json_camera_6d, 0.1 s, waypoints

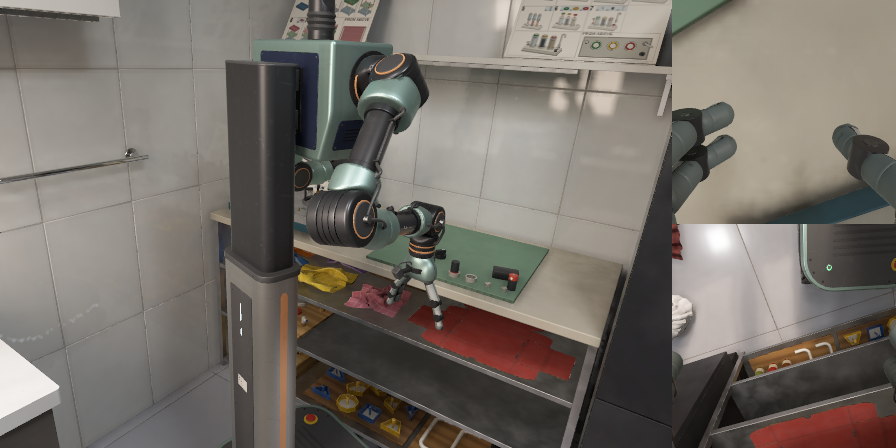R 191 207 1140, -4 94 34, -63 -29 72, 126, tips 0 -75 146, 12 74 147, -12 74 147. L 98 -25 1747, -4 94 34, -90 11 -42, 62, tips 0 40 146, 12 -39 147, -12 -39 147. Base. Camera 1446, 5 -94 -34
{"right": {"position": [0.191, 0.207, 1.140], "rotation": [-0.779, 0.185, -0.600, -0.626, -0.288, 0.725], "gripper": 0.126, "thumb": [0.000, -0.075, 0.146], "index": [0.012, 0.074, 0.147], "middle": [-0.012, 0.074, 0.147]}, "left": {"position": [0.098, -0.025, 1.747], "rotation": [0.434, 0.326, -0.840, -0.900, 0.111, -0.422], "gripper": 0.062, "thumb": [0.000, 0.040, 0.146], "index": [0.012, -0.039, 0.147], "middle": [-0.012, -0.039, 0.147]}, "base": [0.000, 0.000, 0.000]}

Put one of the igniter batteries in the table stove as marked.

{"right": {"position": [0.195, 0.211, 1.137], "rotation": [-0.778, 0.183, -0.600, -0.626, -0.295, 0.722], "gripper": 0.126, "thumb": [0.000, -0.075, 0.146], "index": [0.012, 0.074, 0.147], "middle": [-0.012, 0.074, 0.147]}, "left": {"position": [0.102, -0.025, 1.742], "rotation": [0.432, 0.330, -0.839, -0.900, 0.107, -0.422], "gripper": 0.062, "thumb": [0.000, 0.040, 0.146], "index": [0.012, -0.039, 0.147], "middle": [-0.012, -0.039, 0.147]}, "base": [-0.002, -0.091, -0.126]}
